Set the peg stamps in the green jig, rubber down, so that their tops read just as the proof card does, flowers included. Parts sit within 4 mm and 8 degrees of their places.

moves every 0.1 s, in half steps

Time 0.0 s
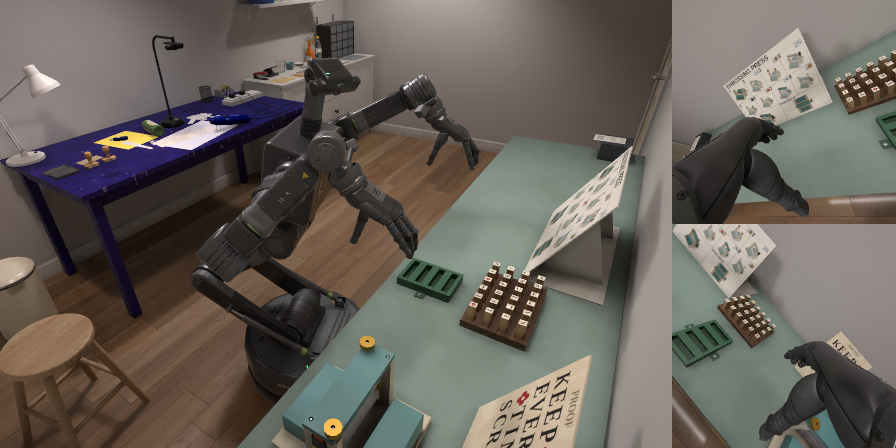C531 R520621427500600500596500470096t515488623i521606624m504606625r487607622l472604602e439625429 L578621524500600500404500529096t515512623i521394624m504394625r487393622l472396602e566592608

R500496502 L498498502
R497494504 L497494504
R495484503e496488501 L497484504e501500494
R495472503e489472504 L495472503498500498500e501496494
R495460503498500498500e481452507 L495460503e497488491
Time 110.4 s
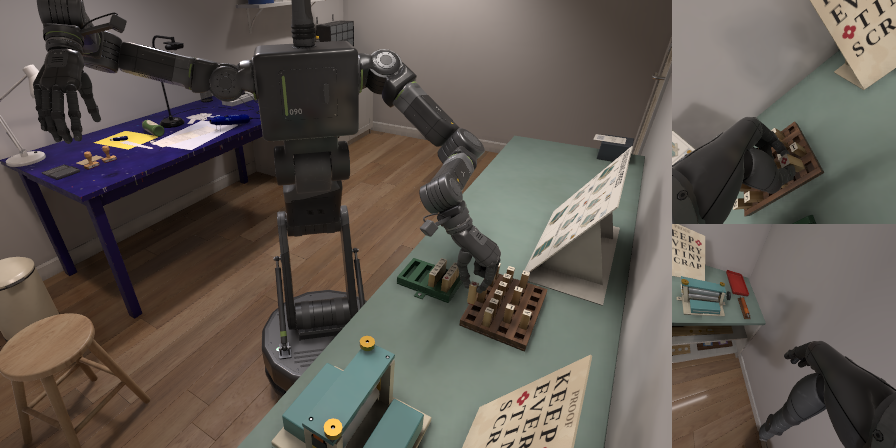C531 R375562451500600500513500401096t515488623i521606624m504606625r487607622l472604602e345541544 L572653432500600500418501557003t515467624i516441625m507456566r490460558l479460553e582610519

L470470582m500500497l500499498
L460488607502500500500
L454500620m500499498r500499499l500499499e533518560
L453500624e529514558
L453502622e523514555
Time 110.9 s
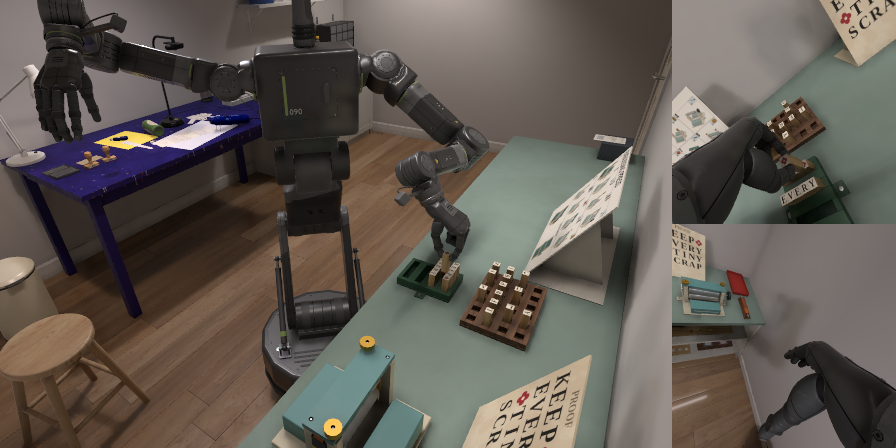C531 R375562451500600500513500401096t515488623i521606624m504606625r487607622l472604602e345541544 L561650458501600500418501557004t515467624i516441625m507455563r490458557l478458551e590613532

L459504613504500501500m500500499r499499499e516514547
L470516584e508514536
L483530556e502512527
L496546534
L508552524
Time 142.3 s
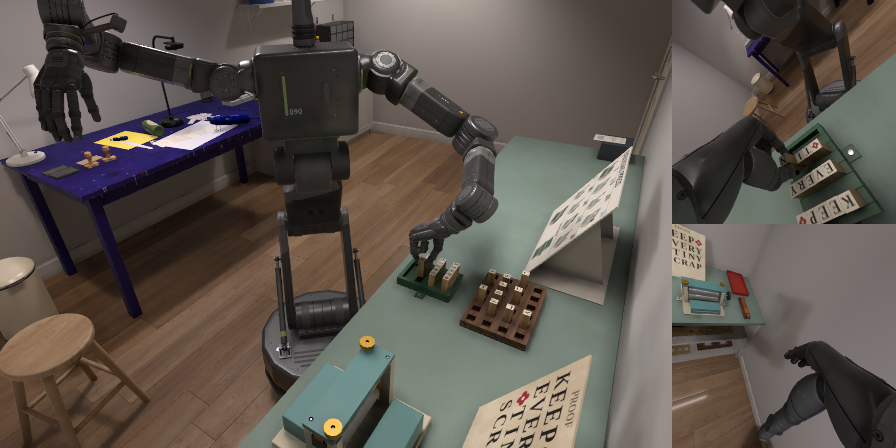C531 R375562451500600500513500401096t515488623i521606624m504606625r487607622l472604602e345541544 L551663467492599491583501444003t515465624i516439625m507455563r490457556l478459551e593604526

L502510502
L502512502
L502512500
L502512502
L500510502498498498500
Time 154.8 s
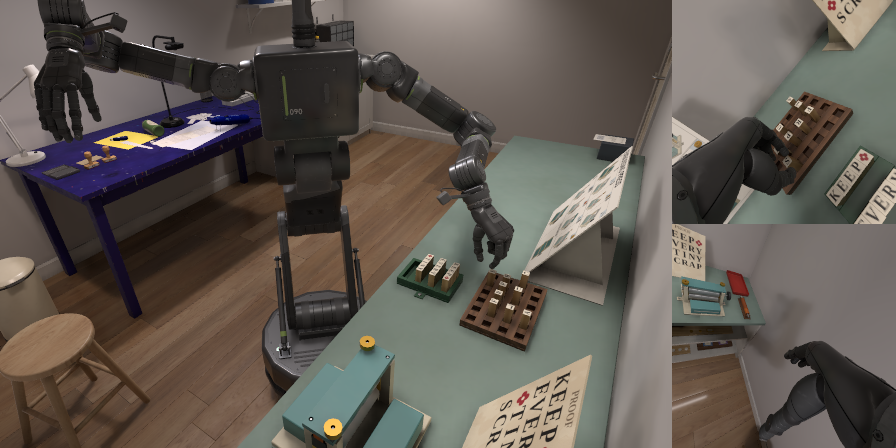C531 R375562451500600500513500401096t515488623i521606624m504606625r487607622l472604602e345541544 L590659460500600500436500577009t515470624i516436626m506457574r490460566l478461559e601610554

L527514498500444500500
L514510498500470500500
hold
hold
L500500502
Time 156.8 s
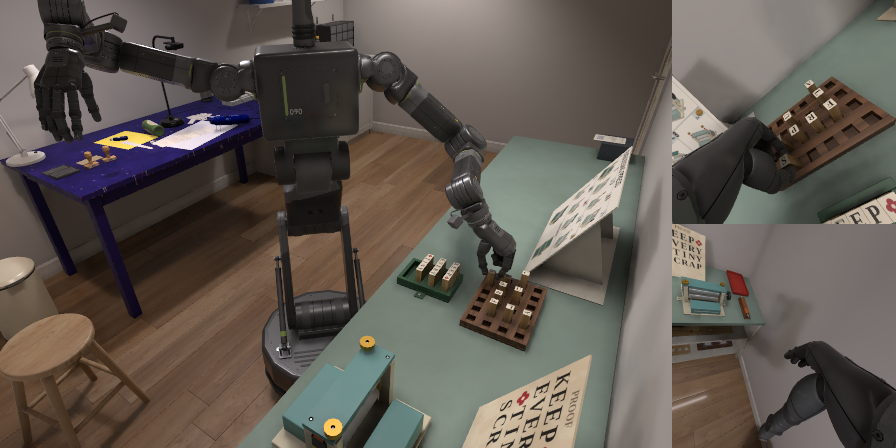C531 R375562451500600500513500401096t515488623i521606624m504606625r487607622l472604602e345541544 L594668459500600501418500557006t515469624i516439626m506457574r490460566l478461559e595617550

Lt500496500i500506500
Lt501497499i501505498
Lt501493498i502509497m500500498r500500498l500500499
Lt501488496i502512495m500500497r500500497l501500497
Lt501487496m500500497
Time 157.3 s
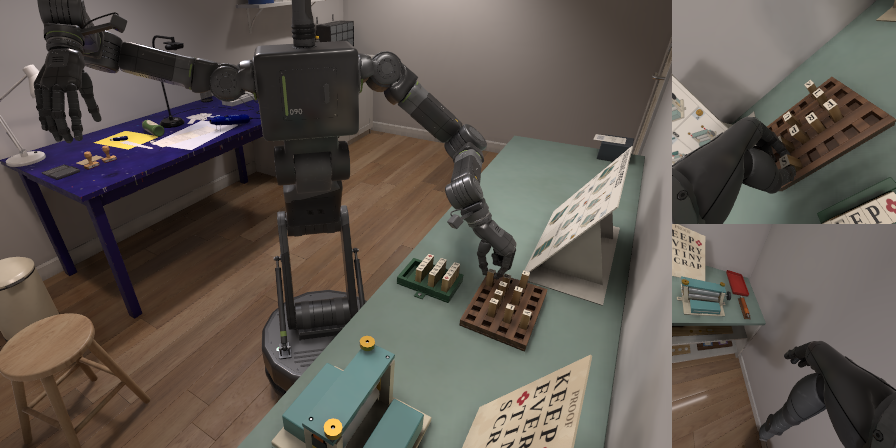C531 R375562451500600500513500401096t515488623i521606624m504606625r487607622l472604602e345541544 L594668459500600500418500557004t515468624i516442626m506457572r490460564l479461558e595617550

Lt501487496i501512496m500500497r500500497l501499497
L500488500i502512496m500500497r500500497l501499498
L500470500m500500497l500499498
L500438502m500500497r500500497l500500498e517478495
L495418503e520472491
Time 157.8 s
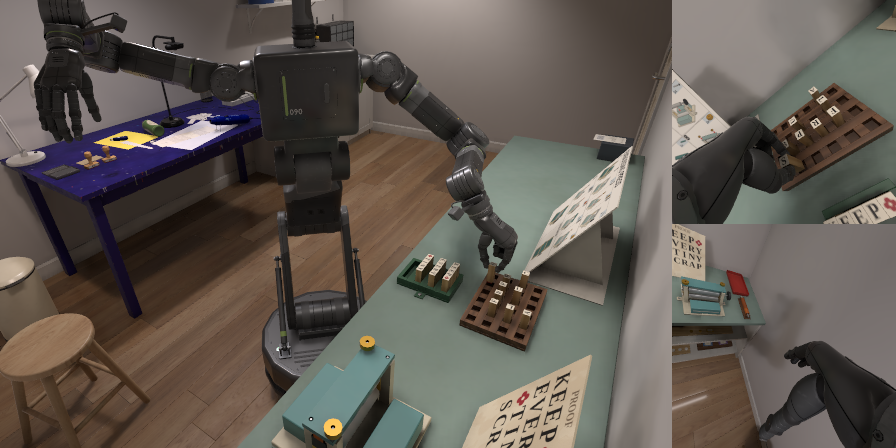C531 R375562451500600500513500401096t515488623i521606624m504606625r487607622l472604602e345541544 L594660459500600500418500557003t515467624i516441625m506456568r490460560l479460554e596616549

L476422512m500500497r500499497l500499498e513478492
L452444522
L419474535502500500500m500500497l500499498
L393490545r499499498
L378500553502500498500
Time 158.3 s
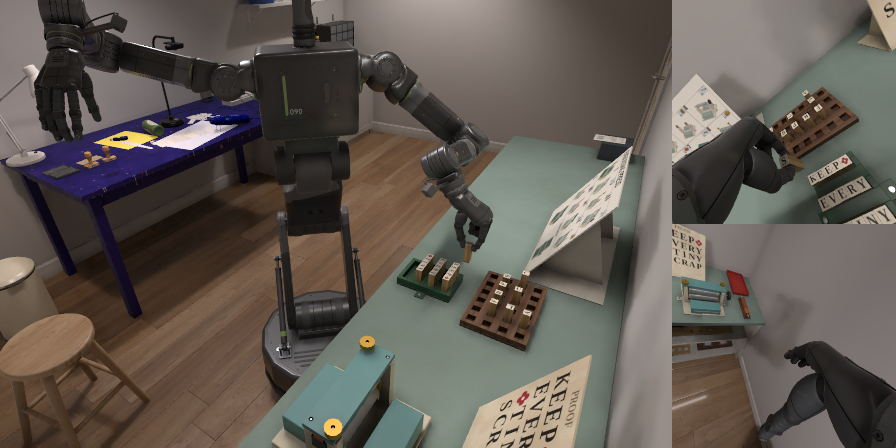C531 R375562451500600500513500401096t515488623i521606624m504606625r487607622l472604602e345541544 L579651465500600500418500557003t515467624i516441626m507456564r490459557l478459551e596616548

L378500553m500499498r500499499l500499499
L384500550e455538476
L393500545e469518466
L415510536e486500465
L445524525e494494475
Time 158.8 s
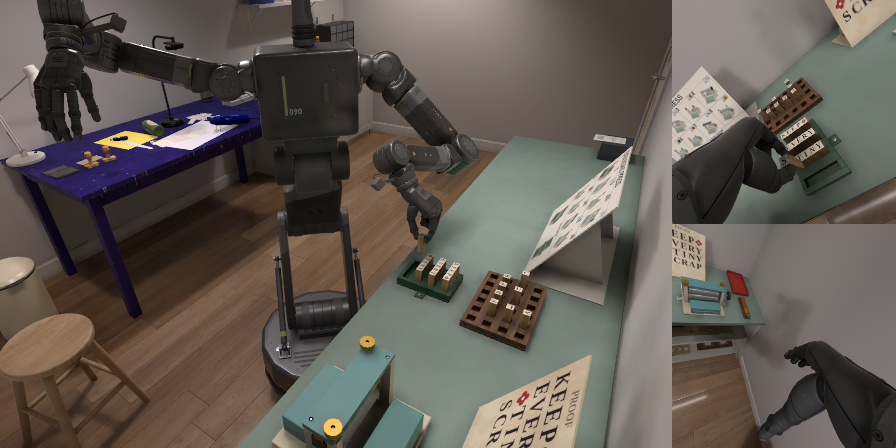C531 R375562451500600500513500401096t515488623i521606624m504606625r487607622l472604602e345541544 L550652477501600501418501557004t515467624i516441626m507455562r490458556l478458551e588622542

L478542521e502500500
L501554520e507504521
L511546518e510504528
L510530514e507500521
L505512505
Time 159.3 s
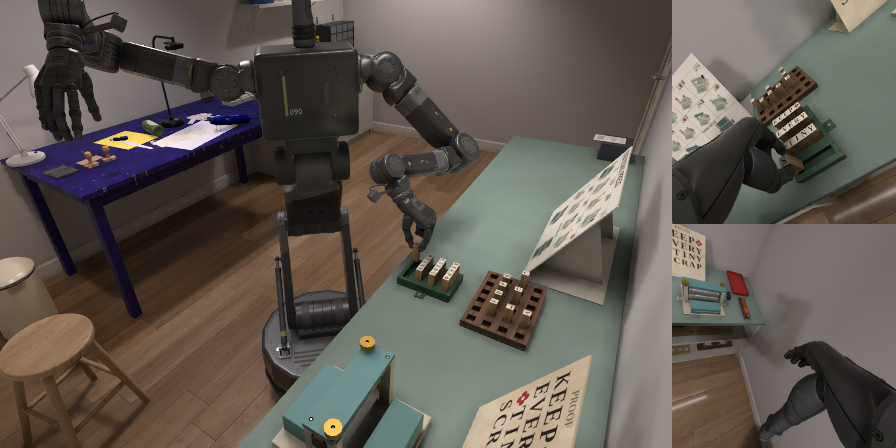C531 R375562451500600500513500401096t515488623i521606624m504606625r487607622l472604602e345541544 L550662481501600501418500557004t515467624i516441626m507455562r490458556l478458551e589622545

L504506503
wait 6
L502498498
hold
hold
hold
L502502500
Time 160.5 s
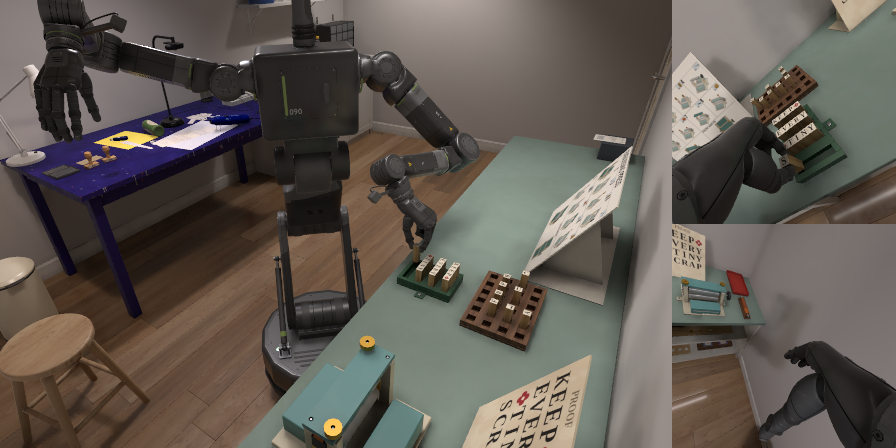C531 R375562451500600500513500401096t515488623i521606624m504606625r487607622l472604602e345541544 L550662481501600501418500557004t515467624i516441626m507455562r490458556l478458551e589622546

L504506501502496500500
L506510503
L504510501502496500500
L504510501
L502512500
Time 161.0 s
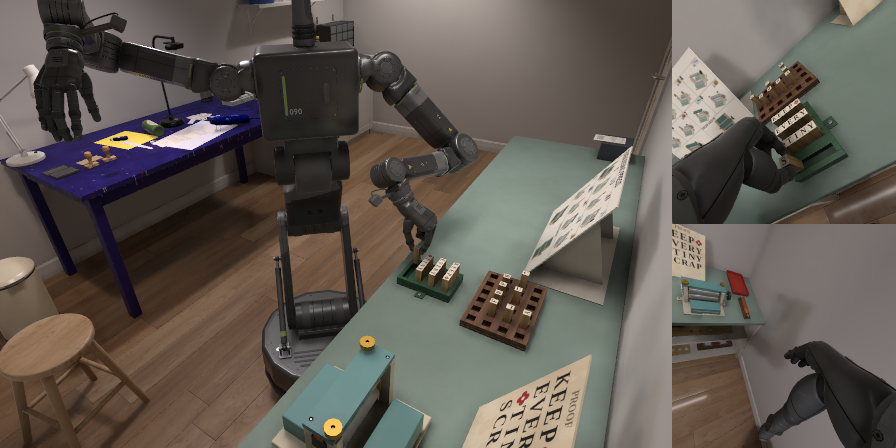C531 R375562451500600500513500401096t515488623i521606624m504606625r487607622l472604602e345541544 L551664482501600502416499555004t515467624i516441626m507455562r490458556l478458551e589623546

L504512503
L504512503
L504512503
L502512502498500498500
L500510502496500497500
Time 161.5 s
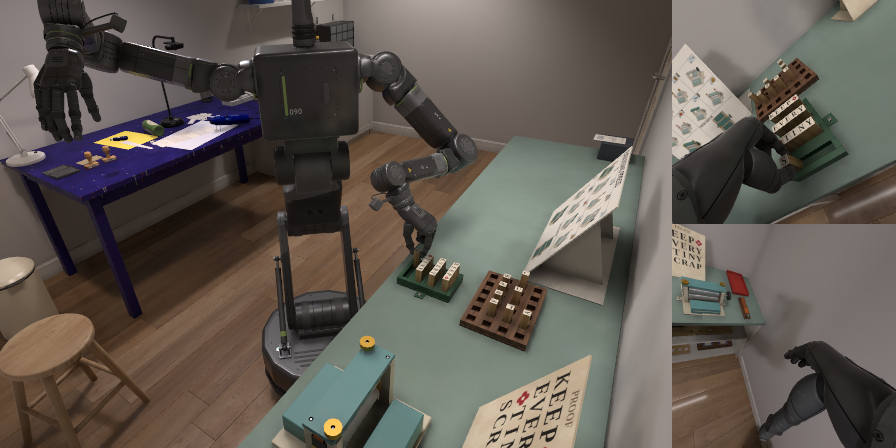C531 R375562451500600500513500401096t515488623i521606624m504606625r487607622l472604602e345541544 L551667482501600502416500555004t515467624i516441626m507455562r490458556l478458551e588623547

L500506502
L502504500
hold
hold
hold
Lt501492498i501507498
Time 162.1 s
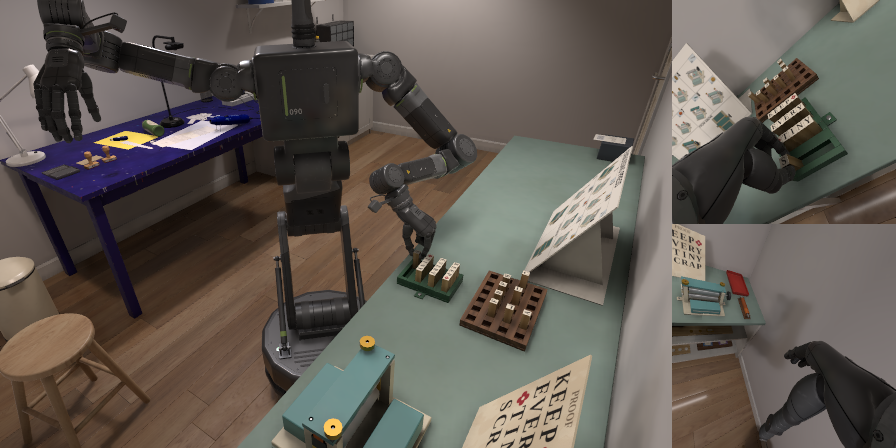C531 R375562451500600500513500401096t515488623i521606624m504606625r487607622l472604602e345541544 L551668482502600501416501555004t515467624i516441626m507455562r490458556l478458551e588624548

Lt500499500i500501500
Lt500501500i500499500
Lt500502500i500499500
Lt500502500i500498500
Lt500502500i499498500
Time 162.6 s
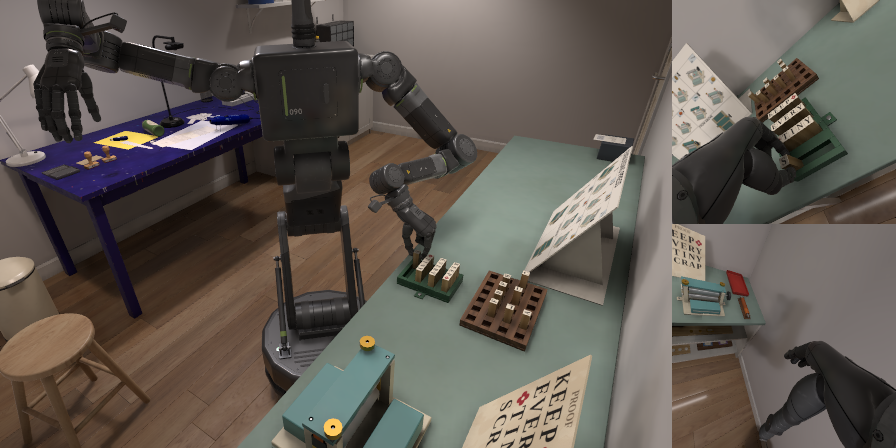C531 R375562451500600500513500401096t515488623i521606624m504606625r487607622l472604602e345541544 L551668482502600501416501555008t514470624i516439626m507455562r490458556l478458551e588624548

Lt500502500
Lt501500500i500497500m500500502r500502503l500501501
Lm500501507r500502506l501502505
Lm500501505l500502504
L502494500
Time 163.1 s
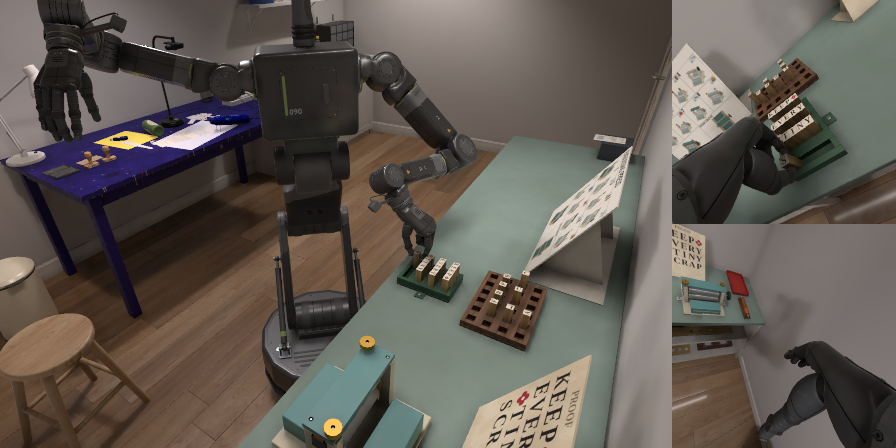C531 R375562451500600500513500401096t515488623i521606624m504606625r487607622l472604602e345541544 L551668482502600501416501555009t515470624i516437626m507456568r490460561l479460554e588624548

L502484500i499498500m500500502r500500502l500500502
L509470497500496500500r500500502
L522454491500486500500i500500499m500500502r500500502
L546452481498470502500m500500502r500500502l500500502
L576468468495448503500t500501500i500501500r500500502e516472474
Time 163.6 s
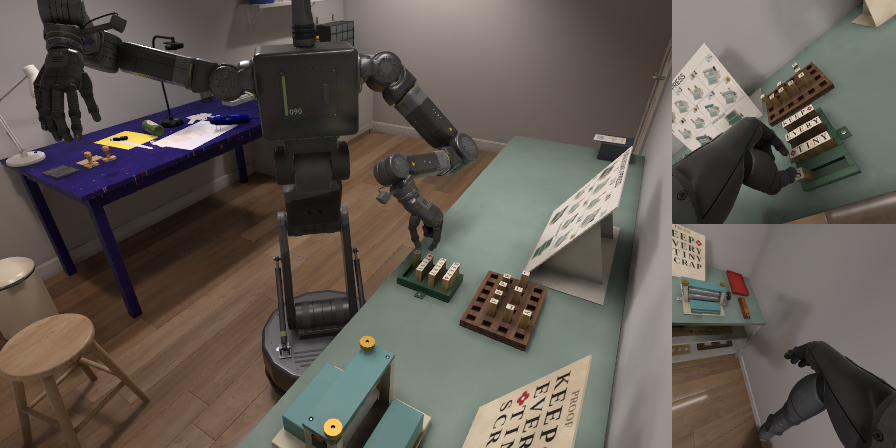C531 R375562451500600500513500401096t515488623i521606624m504606625r487607622l472604602e345541544 L556660480501600500410501543009t515470624i515436625m507457570r490460564l478460557e589623546

L602488458493430503500m499500502l500500502e531448461
L622496451491418503500m499500502r500500501e535434451
L624498450492414501500m500500502l501501502e524444453
L624498450492412501500m500500502e508458453
L622498451492412499500m500500502e494470450
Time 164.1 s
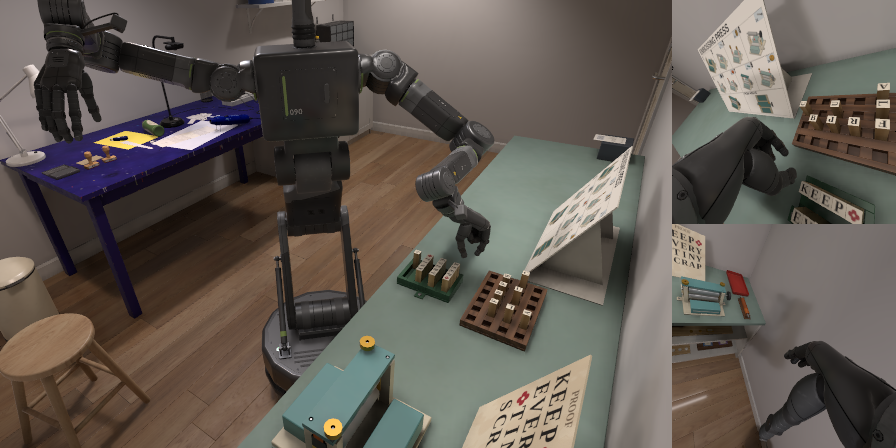C531 R375562451500600500513500401096t515488623i521606624m504606625r487607622l472604602e345541544 L585659468502600494403500474010t515471624i515436626m506457573r490460566l479461560e594610535

L622498451490414496500e483478446
L615502452491418494500
L605508457493426495500
L587514464495438495500
L561512476497458495500
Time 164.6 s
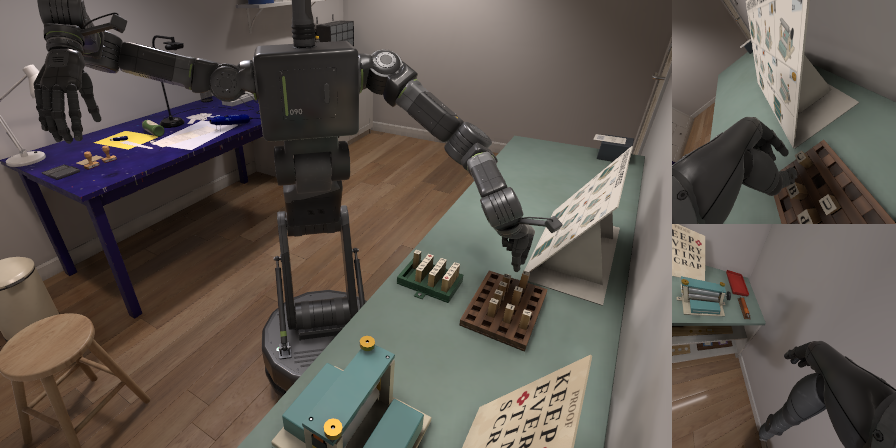C531 R375562451500600500513500401096t515488623i521606624m504606625r487607622l472604602e345541544 L609660458509599492435500424010t515471624i515436626m506457574r490460566l479461560e587606520

L533510487498476498500
L513504496
hold
hold
hold
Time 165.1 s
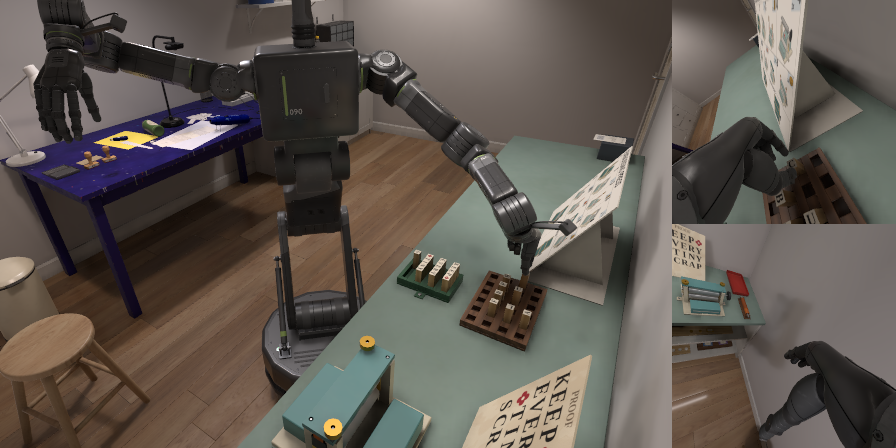C531 R375562451500600500513500401096t515488623i521606624m504606625r487607622l472604602e345541544 L614662456511599493443500418010t515471624i515436626m506457574r490460566l479461560e584604515

hold
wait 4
L500506502498500500500
L500514502
L502522502
L502526500
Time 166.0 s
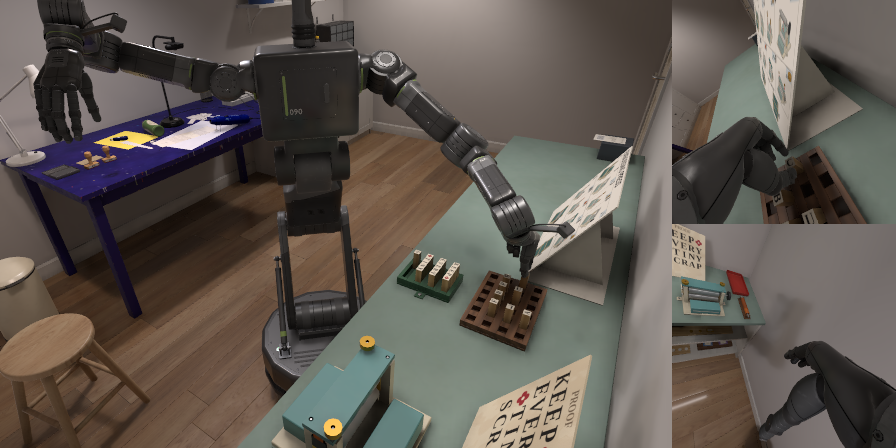C531 R375562451500600500513500401096t515488623i521606624m504606625r487607622l472604602e345541544 L613664456511599492443500418010t515471624i515436626m506457574r490460566l479461560e583605516

L500522500
L500516500t500497500i500503500
Lt500495500i501506500
L502502502
Lt500496500i501506500
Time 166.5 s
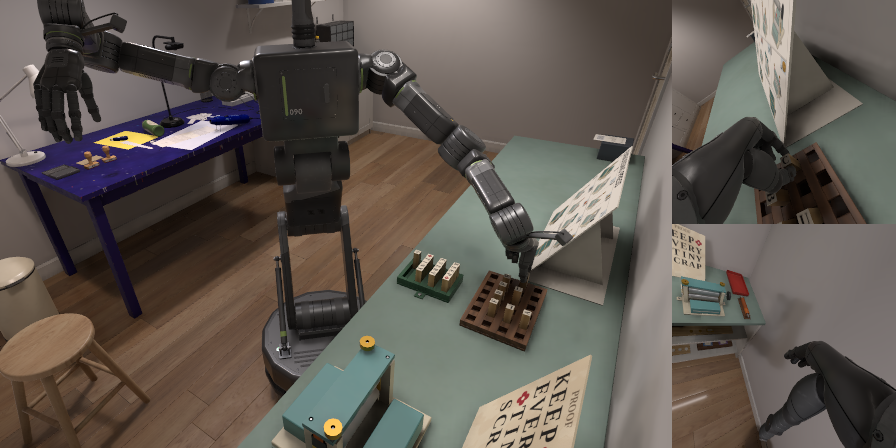C531 R375562451500600500513500401096t515488623i521606624m504606625r487607622l472604602e345541544 L613668456511599492443500418005t515468625i516439626m506457574r490460566l479461560e581606515

Lt500497499i500504499
Lt501492498i501508497m500500498r500500498l500500498
Lt501488496i502512495m500500497r500500497
Lm500500497l501500497
L500496502t501487496i502512496m500500497r500500497
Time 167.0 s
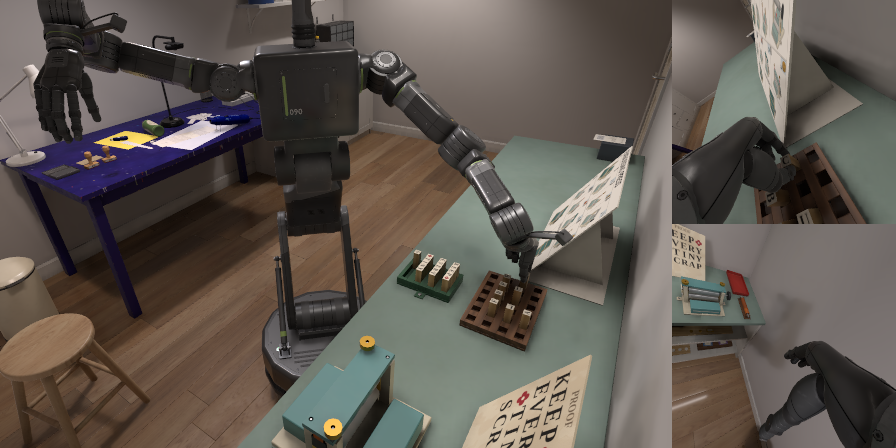C531 R375562451500600500513500401096t515488623i521606624m504606625r487607622l472604602e345541544 L614668456511599492443500418003t515467624i516441625m506457572r491460563l479461558e581606515

L500488502m500500497r500500497l501499497
L502472502m500500497
L502444502m500500497r500500497l500500498
L498420502500502500500m500500497l500500498e531474511
L481422505500514500500m500500497r499499497l500500498e543466521
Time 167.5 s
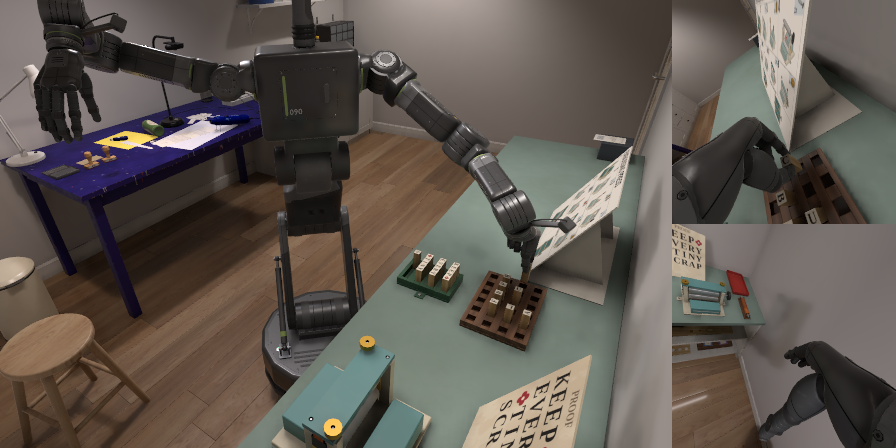C531 R375562451500600500513500401096t515488623i521606624m504606625r487607622l472604602e345541544 L613658456511599492443500418003t515467624i516441625m506456567r491460559l479460554e585604517

L457442513500530500500e555460534
L425470526500552500500m500500497l500499498e557472548
L399490536502568502500e546490552
L382500541504580503500m500499498r500499499e534502550
L376500540502584502500e524504540
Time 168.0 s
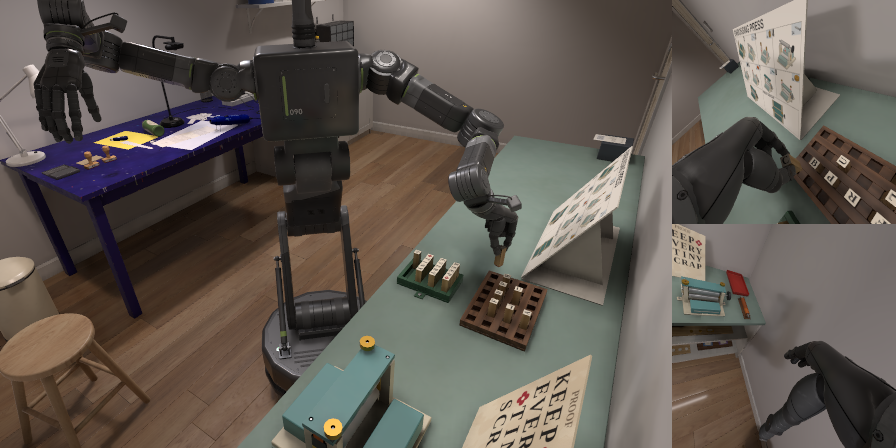C531 R375562451500600500513500401096t515488623i521606624m504606625r487607622l472604602e345541544 L594651462507599488413500451003t515467624i516441625m506456563r490459557l479459552e597599527

L376502538502584500500t502487496r500499499l500499499e515504529
L374502538502584502500e511502520
L376502536502584502500
L378500536502584502500r500498499
L385500533502580500500
